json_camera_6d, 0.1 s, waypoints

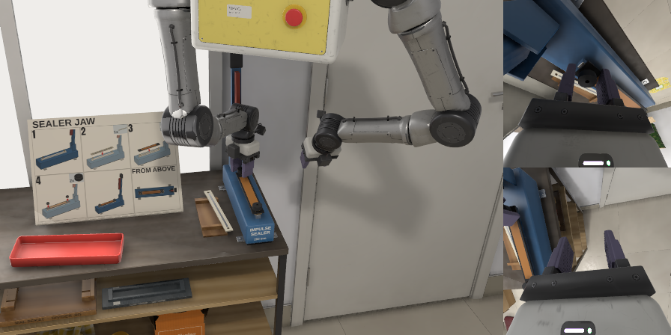R 182 -22 1700, -17 43 89, 97 -10 23, 53. L -29 5 1776, -3 87 49, 71 36 -60, 36. Base. Camera 979, 3 -87 -49
{"right": {"position": [0.182, -0.022, 1.700], "rotation": [-0.183, -0.899, 0.397, 0.969, -0.097, 0.227], "gripper": 0.053}, "left": {"position": [-0.029, 0.005, 1.776], "rotation": [0.700, -0.329, 0.633, 0.713, 0.364, -0.600], "gripper": 0.036}, "base": [0.000, 0.000, 0.000]}

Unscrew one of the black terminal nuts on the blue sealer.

{"right": {"position": [0.182, -0.023, 1.701], "rotation": [-0.180, -0.898, 0.403, 0.967, -0.087, 0.238], "gripper": 0.053}, "left": {"position": [-0.027, 0.004, 1.777], "rotation": [0.940, -0.142, 0.310, 0.340, 0.464, -0.818], "gripper": 0.036}, "base": [0.000, 0.000, 0.000]}
